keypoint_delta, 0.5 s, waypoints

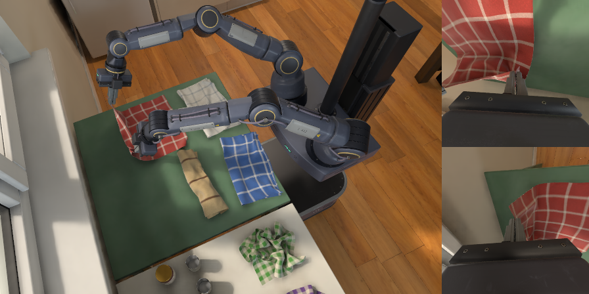R -430 927 704, -32 87 -37, 81 45 36, 1. L -326 987 533, -53 84 8, 19 21 -96, 3. Base. Camera 1867, -3 88 48, 100 3 0

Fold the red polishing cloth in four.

R515491507503503503495498500 L510487507501501503502503494
